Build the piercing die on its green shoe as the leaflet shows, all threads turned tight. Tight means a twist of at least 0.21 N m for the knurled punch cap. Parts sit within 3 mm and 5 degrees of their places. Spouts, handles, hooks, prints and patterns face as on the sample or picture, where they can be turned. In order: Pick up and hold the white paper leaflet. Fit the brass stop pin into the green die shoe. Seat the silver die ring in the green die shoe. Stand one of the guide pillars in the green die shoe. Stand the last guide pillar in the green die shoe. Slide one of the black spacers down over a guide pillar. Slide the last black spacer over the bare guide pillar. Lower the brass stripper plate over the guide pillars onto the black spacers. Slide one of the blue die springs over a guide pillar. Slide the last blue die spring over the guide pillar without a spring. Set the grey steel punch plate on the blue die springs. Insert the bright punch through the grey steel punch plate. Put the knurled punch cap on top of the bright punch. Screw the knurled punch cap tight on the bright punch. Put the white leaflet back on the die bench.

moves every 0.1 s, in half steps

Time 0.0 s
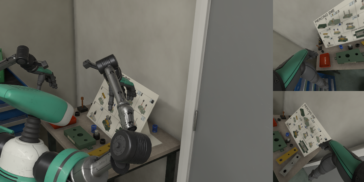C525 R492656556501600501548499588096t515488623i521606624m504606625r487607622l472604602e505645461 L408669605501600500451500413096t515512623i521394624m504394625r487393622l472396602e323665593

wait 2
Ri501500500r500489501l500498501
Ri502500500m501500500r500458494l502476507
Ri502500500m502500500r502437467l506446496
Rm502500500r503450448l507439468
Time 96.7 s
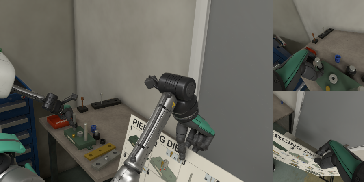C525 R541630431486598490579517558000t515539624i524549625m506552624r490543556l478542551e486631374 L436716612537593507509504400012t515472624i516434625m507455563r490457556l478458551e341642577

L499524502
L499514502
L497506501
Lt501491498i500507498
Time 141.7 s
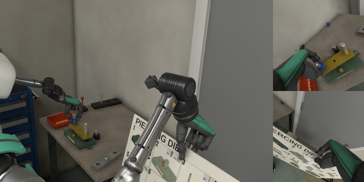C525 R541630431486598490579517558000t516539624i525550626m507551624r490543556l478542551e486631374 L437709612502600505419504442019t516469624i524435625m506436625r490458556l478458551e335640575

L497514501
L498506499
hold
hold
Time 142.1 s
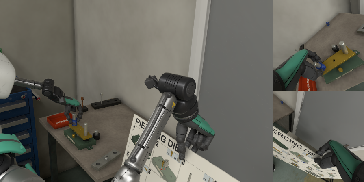C525 R541630431486598490579517558000t516539624i525550626m507551624r490543556l478542551e486631374 L437710612502600505419504442019t516469624i524435625m506436625r490458556l478458551e336640575

Lt500489497i499506499m500506498
L500498500t500496499i500502499m500502499
Lt500501500i500499500m500499500
Rt507536480i492479489 Lt500501500m500499500
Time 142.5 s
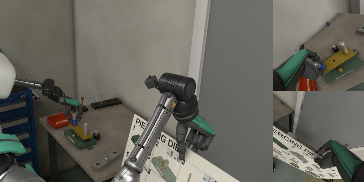C525 R541630431486598490579517558000t516539624i525550626m507551624r490543556l478542551e486631374 L437710612502600505419504442022t516471624i524434625m506435626r490458556l478458551e336640575

Lt500501500i500498500m500498500
Lt500502500i500497500m500498500
Lt500506500i500494500m500494500r500501501l500501501
Lt500507500r500503503l500501504
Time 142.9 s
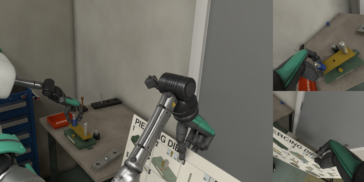C525 R541630431486598490579517558000t516539624i525550626m507551624r490543556l478542551e486631374 L437710612502600505419504442030t515475624i524429625m506431626r490458557l478459552e336640575

Lt500505500i500498500r500501506l500501503
Lr500501505l501502503
L498496499l501502503
L498480499r500500502l501501503
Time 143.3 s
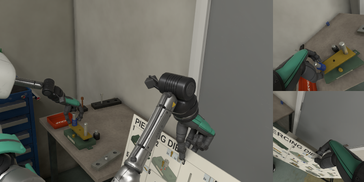C525 R541630431486598490579517558000t516539624i525550626m507551624r490543556l478542551e486631374 L437710612502600505419504442035t515478624i524428625m506428626r490460562l479461556e336640575

L497464501r500500502
L497448501r500500502l500500502
L500436500r500500502
L500440500r500500502
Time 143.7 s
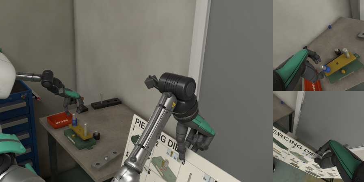C525 R541630431486598490579517558000t516539624i525550626m507551624r490543556l478542551e486631374 L437698612502600505419505441035t515478624i524428625m506428626r490460565l479461559e334639574

L498450499l500499501
L498466499
L500478500
L500488500
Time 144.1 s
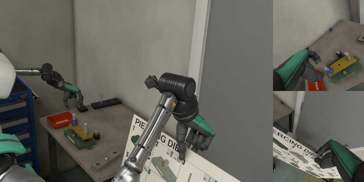C525 R541630431486598490579517558000t516539624i525550626m507551624r490543556l478542551e486631374 L437691612502600505419504441035t515478624i524428625m506428626r490460566l478461560e333638574

hold
hold
hold
B502503500
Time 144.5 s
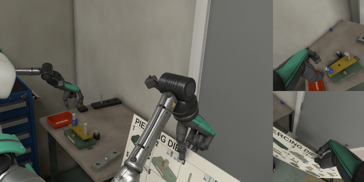C525 R541630431486598490579517558000t516539624i525550626m507551624r490543556l478542551e486631374 L437691612502600505419504441035t515478624i524428625m506428626r490460566l478461560e333638574

B507511500
B515522500
B523534500
B529542500
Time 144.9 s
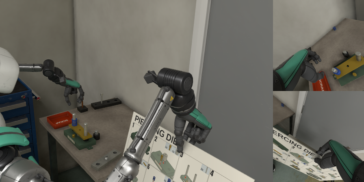C525 R540630442486599490579517559000t516539624i525550626m507551624r490543556l478542551e485631385 L436690624502600505419505441035t515478624i524428625m506428626r490460566l478461560e333638584

B533548500
B534550500
B533549500
B530543500
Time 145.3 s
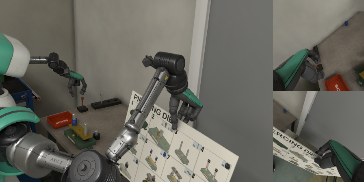C525 R540630470486598489579517559000t516539624i525550626m507552625r490543556l478542551e485631410 L435691651502600504419504441035t515478624i524428625m506428626r490460566l478461560e332638610

B526536500
B519527500
B511517500
L499494493500500500500
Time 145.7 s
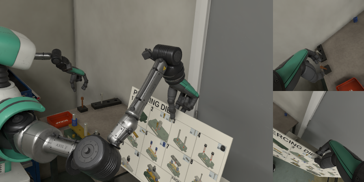C525 R540630483486598489579518558000t516539624i525550626m507551624r490543556l478542551e484631425 L435692665502600504419504441035t515478624i524428625m506428626r490460566l478461560e332638625

hold
hold
hold
hold
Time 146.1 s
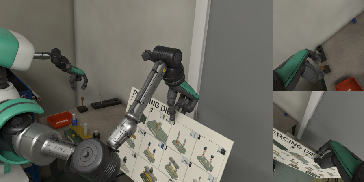C525 R539630481486599490579517558000t516539624i525550626m507551624r490543556l478542551e484631425 L435691663502600504419504441035t515478624i524428625m506428626r490460566l478461560e332638625

hold
L497500501
hold
hold
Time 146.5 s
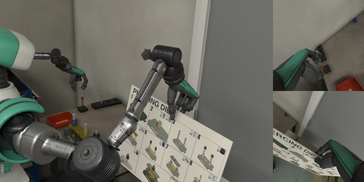C525 R539630482486598490579517559000t516539624i525550626m507552624r490543556l478542551e484631426 L435691663502600504419504441035t515478624i524428625m506428626r490460566l478461560e332638625

hold
L521504492499500497500
L547508484499498493500
L573512474498498490500
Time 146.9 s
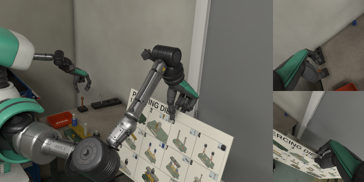C525 R539630482486598489579517558000t516539624i525550626m507551624r490543556l478542551e484631425 L442692661505600503420506441035t515478624i524428625m506428626r490460566l478461560e335637626

L590514467497498488500
L598516464496498485500
L601516463497498483500
L601516463497496483500e581496511
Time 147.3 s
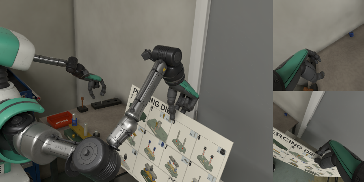C525 R539630482486598490579517559000t516539624i525550626m507552624r490543556l478542551e484631425 L464696652516599500421513440035t515478624i524428625m506428626r490460566l478461560e350636630

Rt509536480m497485491 L601516463497496483500e585498506
L603516463497498483500e583504501
L603518463499498484500
L602516465499498484500
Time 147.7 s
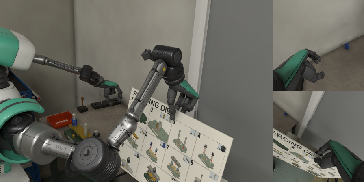C525 R540630482486598490579517558000t516539624i525550626m507551624r490543556l478542551e484631425 L487700644526596498424520438035t515478624i524428625m506428626r490460566l478461560e369637630

L600516464497496483500
L603516463497496483500
L603516463499498484500e588528470
L603516463499498484500e587528463
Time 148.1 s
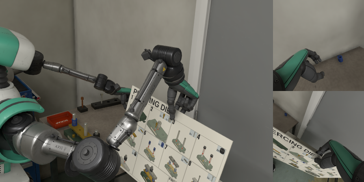C525 R539630482486598490579517558000t516539624i525550626m507551624r490543556l478542551e484631425 L509703635537593496427526436035t515478624i524428625m506428626r490460566l478461560e388643625

L603516463497496483500e587534454
L600518464497496483500e587540445
L596518469499496484500e582540436
L575528475500496487500
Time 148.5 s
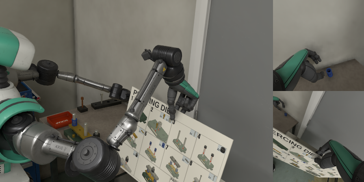C525 R539630482486598489579517558000t516539624i525550626m507551624r490543556l478542551e484631425 L531708627547588494432532434035t515478624i524428625m506428626r490460566l478461560e406651614

L552540482500498487500
L525536494501498489500
L506530501
L498514504
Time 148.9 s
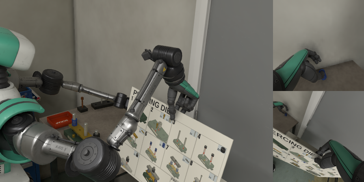C525 R539630482486598490579517558000t516539624i525550626m507551624r490543556l478542551e484631425 L536715625551586494434535433035t515478624i524428625m506428626r490460566l478461560e413658605

hold
hold
hold
hold
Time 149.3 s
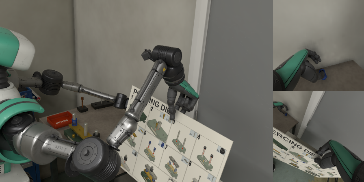C525 R539630482486598490579517558000t516539624i525550626m507552624r490543556l478542551e484631425 L536715625552585494434535433035t515478624i524428625m506428626r490460566l478461560e413659605

hold
hold
L499498502
hold
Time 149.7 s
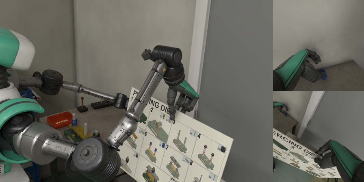C525 R539630482486598490579517558000t516539624i525550626m507551624r490543556l478542551e484631425 L536715626552585494434535433035t515478624i524428625m506428626r490460566l478461560e413659605

L499498502
hold
hold
L497512497499500497500
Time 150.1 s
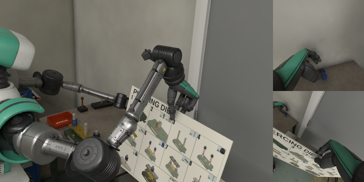C525 R539630482486598490579517558000t516539624i525550626m507551624r490543556l478542551e484631425 L536715626552585494434535433035t515478624i524428625m506428626r490460566l478461560e413659605

L494524495
L495532497
L497530501t500497500i500502500m500503500
L498526499t500495500i500505500m500506500
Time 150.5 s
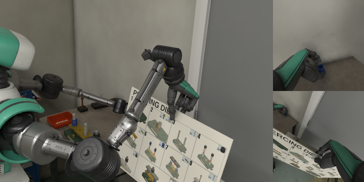C525 R539630482486598490579517558000t516539624i525550626m507551624r490543556l478542551e484631425 L535722625552585494435536433033t515477624i524429625m506430626r490460566l478461560e413663603

L498516499
L500508500t499496500i500505500m500506500
Lt499496500i500502500m500506500
Lt500501500i499500500m500506500
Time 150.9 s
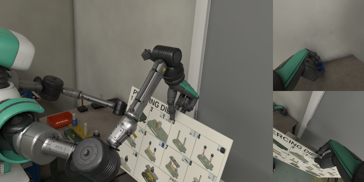C525 R539630482486598490579517559000t516539624i525550626m507551624r490543556l478542551e484631425 L535724625553585494435536433024t515473625i524433626m506436626r490460566l478461560e414664602

Lt500499499i499502499m500501499
Lt500492498i499505499m500503498r500500499l501500499
Lt500485496i499507498m500505497r500500497l501500497
Lt500487497
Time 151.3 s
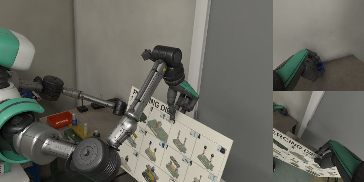C525 R539630482486598490579517558000t516539624i525550626m507551624r490543556l478542551e484631425 L535724625552585494435536433022t515472624i524434625m507437625r490460564l479461558e414664602

Lr500500497l501500497
Lr500500497l500500498
Lt500488497m499506498r500500497l500500498
Lt500487497r500500497l500500498
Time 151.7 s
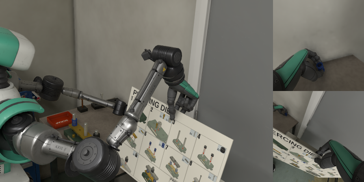C525 R539630482486598490579517558000t516539624i525550626m507551624r490543556l478542551e484631425 L535724625552585494435536433021t515472624i524434625m506438625r490460561l479460555e414664602

Li499506499r500500497l500499498
L497494501l500499498
L496476500500502500500t500487496i499507498r500499498l500499498
L488452497500504500500t501485496i499508498m500507497l500499498e478466538
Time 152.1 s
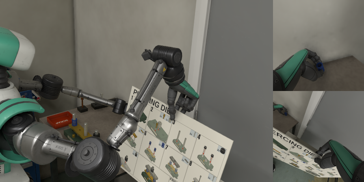C525 R540630482486598490579517558000t516539624i525550626m507551624r490543556l478542551e484631425 L535721625552585494434536434021t514472624i523435625m506438625r490460558l479459552e413663603

L465436486500508500500m500508497
L437430473499510502500t502484495r499499499l500499499
L418430467497510501500t502483495i499508498
L413434464498512499500r500499499e412458563
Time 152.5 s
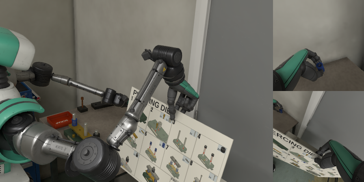C525 R539630482486598490579517559000t516539624i525550626m507551624r490543556l478542551e484631425 L521707619552585490430535438021t515472624i524435625m506438625r490459557l478458551e399655618

L414436463500512500500t501483495r500498499
L415436461499512502500
L415438461499512502500
L414438463499512502500e418460526
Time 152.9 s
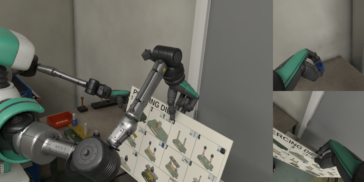C525 R540630482486598490579517558000t516539624i525550626m507551624r490543556l478542551e484631425 L503693611550585486425535444020t514472624i524435625m506438625r490457556l478458551e381647627

L414438463499512502500e418458520
L414436463499514502500e419462513
L414436463499512502500e417468508
L414438463499512502500e418472502
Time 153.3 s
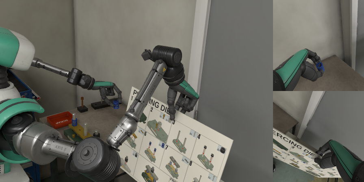C525 R539630482486598490579517558000t516539624i525550626m507551624r490543556l478542551e484631425 L485680604549585482421535450020t514472624i524435625m506438625r490457556l478458551e364639631

L414438463499512502500e416476497
L414438463499512502500e418484491
L414436463499512502500e418488487
L414444463499514502500e416494481
